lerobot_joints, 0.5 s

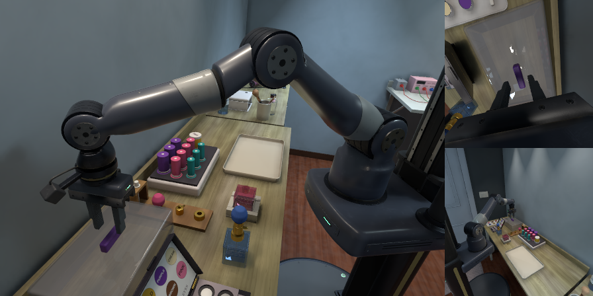R joints -11 65 38 0 77 -60, 690 118 936, 1 0 -100, 94 -34 1, 39. Torso joints 528. Base. Camera 527 545 1344, -13 -87 -48, -99 13 4
{"j1.pos": -10.5, "j2.pos": 65.0, "j3.pos": 37.9, "j4.pos": 0.1, "j5.pos": 76.6, "j6.pos": -59.9, "grip.pos": 36, "t1.pos": 528.2, "forward.pos": 0.0, "left.pos": 0.0, "turn_left.pos": 0.0}

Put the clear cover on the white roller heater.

{"j1.pos": -10.4, "j2.pos": 66.3, "j3.pos": 38.3, "j4.pos": 0.1, "j5.pos": 75.0, "j6.pos": -59.5, "grip.pos": 36, "t1.pos": 528.2, "forward.pos": -0.1, "left.pos": -0.1, "turn_left.pos": 0.0}
